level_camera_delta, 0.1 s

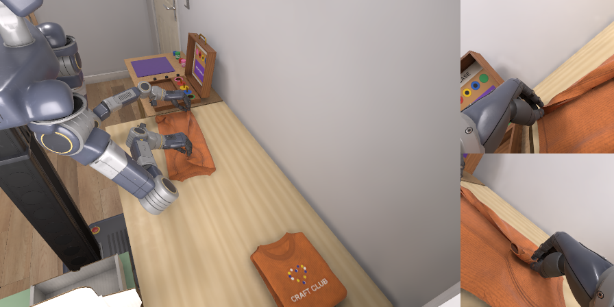R -164 789 872, 37 91 19, 81 -41 41, 0, tips 15 38 125, 21 52 126, 3 50 127, -12 47 122, -27 49 109. L -200 793 1206, 49 86 12, -84 50 -20, 0, tips 15 -38 124, 21 -53 126, 4 -52 125, -13 -47 122, -27 -49 109. Base. Camera 828, 2 68 74, 100 -4 0

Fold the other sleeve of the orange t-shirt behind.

R498503499500500500500t502518494i499491497m502494497r500501500l499500500 L496503499501500498500t502484494i499510496m500503498r500499500l500500500 B500500500
